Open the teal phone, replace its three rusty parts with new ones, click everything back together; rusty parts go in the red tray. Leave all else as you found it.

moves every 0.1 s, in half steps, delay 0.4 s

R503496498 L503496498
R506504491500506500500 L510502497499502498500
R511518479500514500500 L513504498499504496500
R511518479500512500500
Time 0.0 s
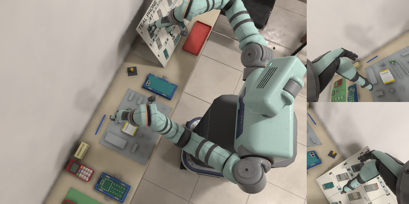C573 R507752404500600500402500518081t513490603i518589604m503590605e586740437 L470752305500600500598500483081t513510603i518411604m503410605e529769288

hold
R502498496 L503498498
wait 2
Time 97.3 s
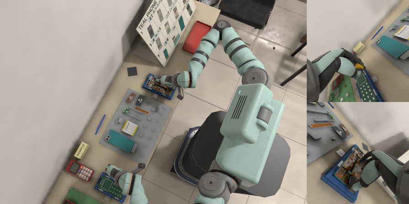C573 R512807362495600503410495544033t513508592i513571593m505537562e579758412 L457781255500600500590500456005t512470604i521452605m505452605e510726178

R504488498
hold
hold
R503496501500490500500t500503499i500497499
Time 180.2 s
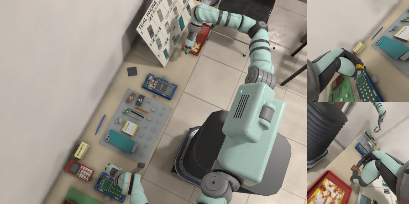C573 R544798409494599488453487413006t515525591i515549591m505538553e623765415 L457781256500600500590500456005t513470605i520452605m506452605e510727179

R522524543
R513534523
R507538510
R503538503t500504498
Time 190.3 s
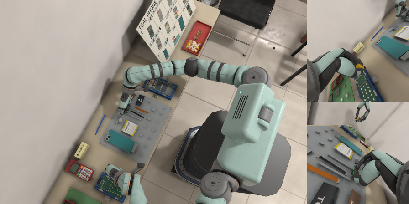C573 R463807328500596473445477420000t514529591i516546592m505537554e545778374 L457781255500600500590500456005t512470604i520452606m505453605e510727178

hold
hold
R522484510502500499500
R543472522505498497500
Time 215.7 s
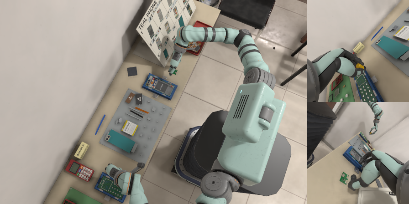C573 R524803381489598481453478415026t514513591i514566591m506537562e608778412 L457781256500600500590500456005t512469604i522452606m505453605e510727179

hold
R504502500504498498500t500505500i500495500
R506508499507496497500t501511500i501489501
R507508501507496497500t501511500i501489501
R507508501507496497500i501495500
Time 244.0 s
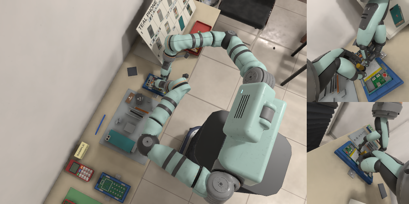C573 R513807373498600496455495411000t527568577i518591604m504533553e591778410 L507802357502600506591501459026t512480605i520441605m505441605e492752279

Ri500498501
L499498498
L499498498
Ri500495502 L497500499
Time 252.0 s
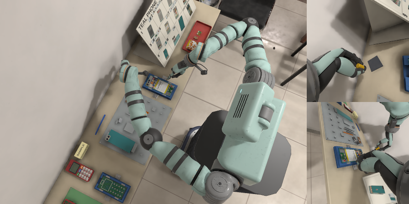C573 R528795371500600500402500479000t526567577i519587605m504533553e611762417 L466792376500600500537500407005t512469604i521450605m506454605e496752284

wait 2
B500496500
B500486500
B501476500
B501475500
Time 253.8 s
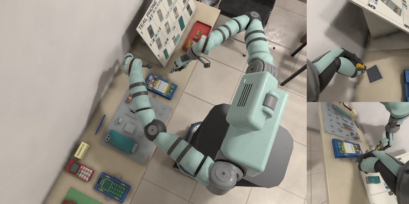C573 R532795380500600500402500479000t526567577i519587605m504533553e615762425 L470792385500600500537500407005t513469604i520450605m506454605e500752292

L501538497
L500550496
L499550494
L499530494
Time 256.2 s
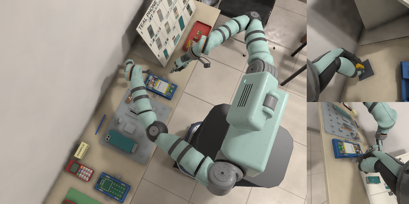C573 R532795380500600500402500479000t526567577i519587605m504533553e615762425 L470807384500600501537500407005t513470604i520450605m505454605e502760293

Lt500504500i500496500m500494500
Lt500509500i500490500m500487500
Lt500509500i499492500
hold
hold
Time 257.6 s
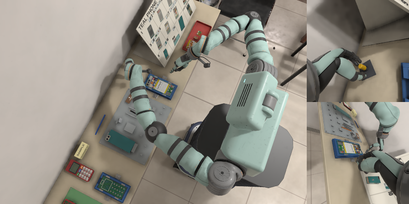C573 R532795380500600500402500479000t526567577i519587605m504533553e615762425 L470803384500600501537500407030t512482604i520439605m505439605e501759292

L499484388499480498500
L497484389499480498500
L497484389499480498500
L499484388497480499500
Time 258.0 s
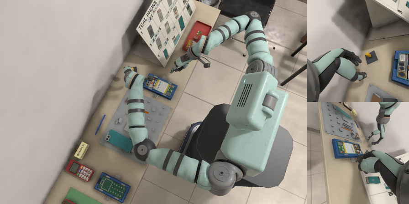C573 R532795380500600500402500479000t526567577i519587605m504533553e615762425 L469794365499600501548501413030t512482604i520439605m505439605e489756274

L499484388497480497500
L498484391498480496500
L497484389499480498500
L497484389499480498500
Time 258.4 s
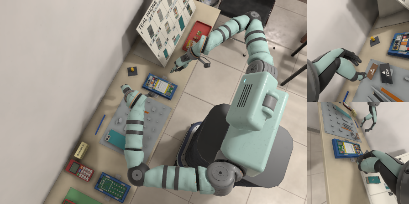C573 R532795380500600500402500479000t526567577i519587605m504533553e615762425 L468791342499600501561502421030t512482604i520439605m505439605e484754251

L498484391497480499500
L497482389497480499500
L497484389499478498500
L500484390499478498500
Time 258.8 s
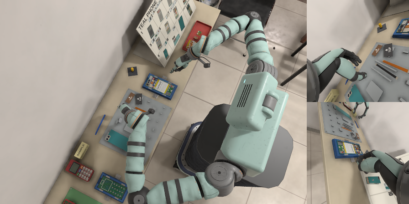C573 R532795380500600500402500479000t526567577i519587605m504533553e615762425 L467788318499600501572501431030t512482604i520439605m505439605e485749229

L498484391497480499500
L497484393497480499500
L497486409499484498500
L499488430500488500500
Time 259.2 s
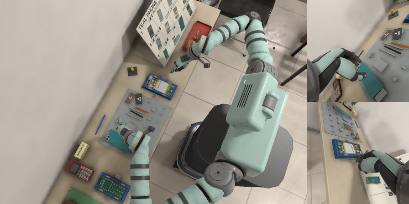C573 R532795380500600500402500479000t526567577i519587605m504533553e615762425 L466785294500600501582501443030t512482604i520439605m505439605e493742208

L500492462500492500500
L501496488
hold
hold
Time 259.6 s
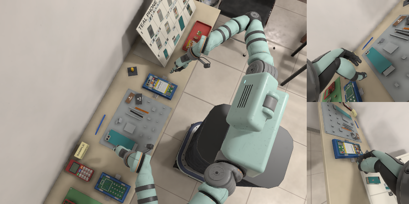C573 R532795379500600500402500479000t526567577i519587605m504533553e615762425 L465782273500600501589500455030t512482604i520439605m505439605e507733192

hold
hold
hold
hold
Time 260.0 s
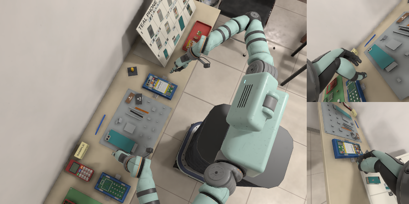C573 R531795380500600500402500479000t526567577i519587605m504533553e615762425 L465782270500600501590500457030t512482604i520439605m505439605e511730189

L501498502
hold
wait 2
B500504500
B501515500
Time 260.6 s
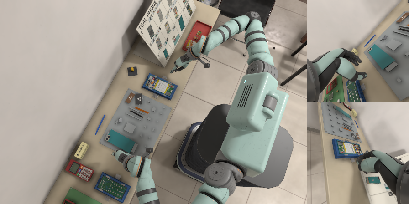C573 R532795380500600500402500479000t526567577i519587605m504533553e615762425 L465782270500600500590500457030t512482604i520439605m505439605e511730189

L500498496500500500500 B501526500
B501529500
B501520501
hold
hold
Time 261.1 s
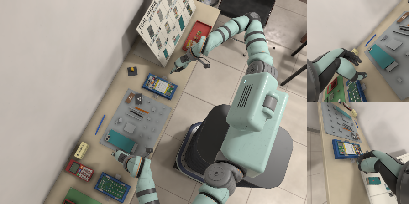C573 R531795378500600499402499479000t526567577i519587605m504533553e614762423 L464781269500600500590500457030t512482604i520439605m505439605e509730187

hold
hold
hold
hold
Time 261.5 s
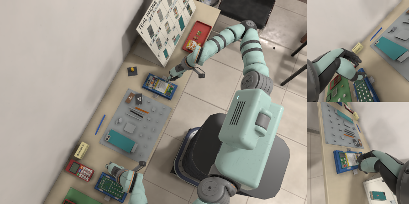C573 R525794367500600501402501479000t526567577i519587605m504533553e610762415 L458783257501600501590500457030t512482604i520439605m505439605e505730179

hold
hold
hold
hold
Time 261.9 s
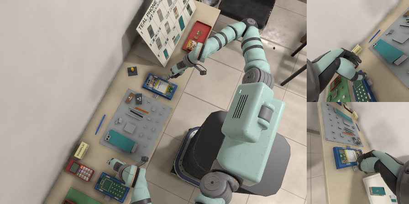C573 R527795370500600500402500479000t526567577i519587605m504533553e610762416 L460781261500600500590500457030t512482604i520439605m505439605e506730179

Rt496472515i495489499m501502508
Rt488445520i494488493
Rt490447521i495501497
Rt492459516i498509501m500502503
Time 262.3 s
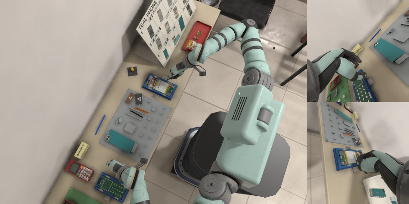C573 R526795370500600500402500479000t526567577i519587605m504533553e610762416 L460782260500600500590500457030t512482604i520439605m505439605e505730179

Rt495467507i499511503
Rt497476502
Rt498485498i500502499
Rt499493498
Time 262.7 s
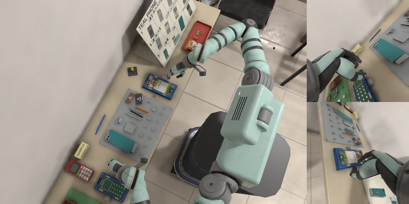C573 R526795370500600500402500479018t518525597i514577601m505535561e610762416 L460782260500600500590500457030t512482604i520439605m505439605e505730179

hold
hold
Ri500503499
Rt500509500i500494499
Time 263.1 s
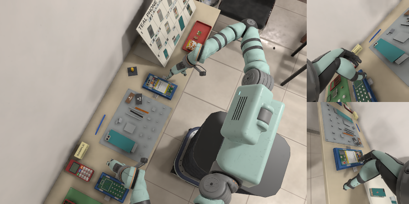C573 R526795370500600500402500479057t513493604i513587604m505536562e610762416 L460782260500600500590500457030t512482604i520439605m505439605e505730179

Rt500513496i500488492
Rt500516489i500488490
Rt500512488i500489488
Rt501511491i501490493
Rt501511495i501490496
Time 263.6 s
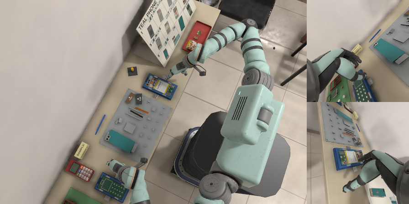C573 R526795370500600500402500479057t513492603i513585605m505536562e610762416 L460782260500600500590500457030t512482604i520439605m505439605e505730179

Rt501510498i501491499
Rt500505499
Rt500501500i500496500
hold
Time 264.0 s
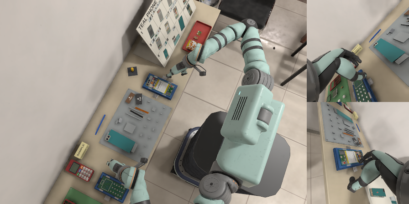C573 R526795370500600500402500479030t513510592i513568593m505536562e610762416 L460782260500600500590500457030t512482604i520439605m505439605e505730179

Rt500501500i500499500
Rt500499500i500499500
Rt500505499i501494498m500500499
Rt500502500i500500499m500500501
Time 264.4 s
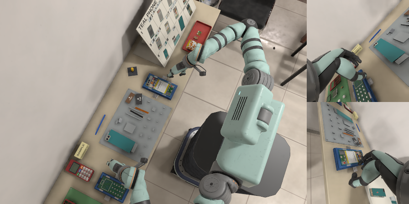C573 R526795370500600500402500479017t514518590i514559592m505536562e610762416 L460782260500600500590500457030t512482604i520439605m505439605e505730179

R489498490500502500500i500502500m500500501
R465498472500508500500
R446500459501514502500i500501501
R435500451501516502500
R431500446499516503500
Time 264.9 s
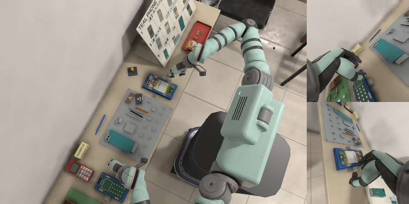C573 R526795370500600500402500479012t514521590i515555591m505536562e610762416 L460782260500600500590500457030t512482604i520439605m505439605e505730179

R431498446499516503500
R431498446501516502500
R431500446501518502500e408520448
R431500446499518503500
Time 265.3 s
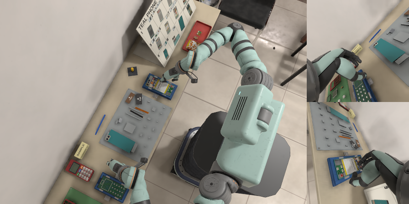C573 R515795362500600500401500488014t514521590i514558592m505536563e592768413 L460782260500600500590500457030t512482604i520439605m505439605e505730179

R431500446499516503500
R432500448500516504500
R430500449500518504500
R430500449499516503500
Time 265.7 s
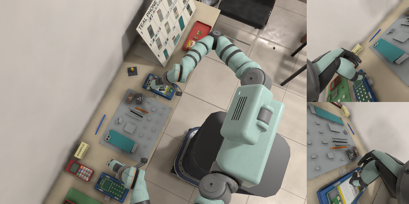C573 R499796350499600501400499500014t514521590i514558592m505536563e570771404 L460782260500600500590500457030t512482604i520439605m505439605e506730179

R431500446499516503500
R432500448499516503500
R430500449499518503500
R430502449499518503500
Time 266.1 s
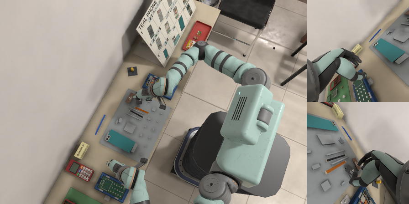C573 R483796338498600501401498513014t514521590i514558592m505536563e554772391 L460782260500600500590500457030t512482604i520439605m505439605e506730179

R433502450500516504500
R440508455500514504500
R451518465499512503500
R470528478499508503500
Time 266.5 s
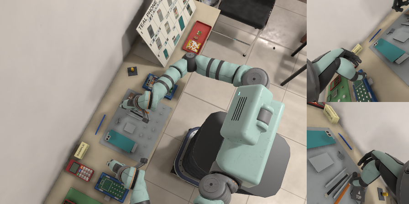C573 R467797326498600501403497526014t514521590i514558592m505536563e541769374 L460782260500600500590500457030t512482604i520439605m505439605e506730179

R488538492
R497532499
R503514501
R503502503
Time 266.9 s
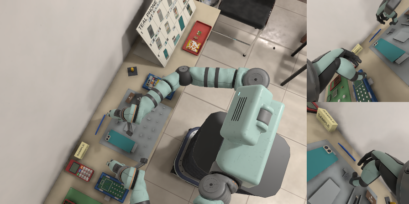C573 R453800316497600502407496536014t514521590i514558592m505536563e533765356 L459782260500600500590500457030t512482604i520439605m505439605e505730179

hold
hold
hold
hold
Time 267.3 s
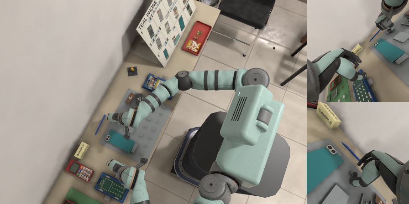C573 R451806315496600502407496537014t514521590i514558592m505536563e533767353 L460782260500600500590500457030t512482604i520439605m505439605e505730179

R504496505
hold
R503496503
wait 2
R501506497
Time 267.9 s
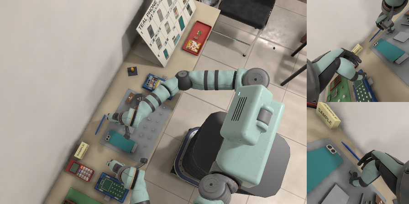C573 R451806315496600502407496537014t514521590i514558592m505536563e533768353 L460782260500600500590500457030t512482604i520439605m505439605e506730179

R499514494
R501518497
R503516501
R504510500
R505504502
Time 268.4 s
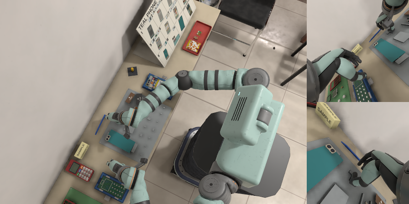C573 R450807315496600502407496537014t514521590i514558592m505536563e533768353 L460782260500600500590500457030t512482604i520439605m505439605e506730179

R505500506
R506498508
R509496509
R509496511
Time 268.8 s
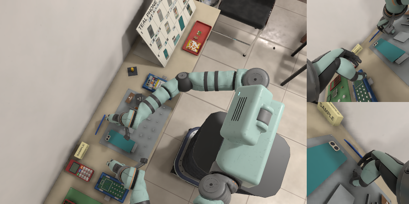C573 R450811315496600502407496537014t514521590i514558592m505536563e534769352 L460782260500600500590500457030t512482604i520439605m505439605e505730179

R508496512
R507496510
hold
R504496505
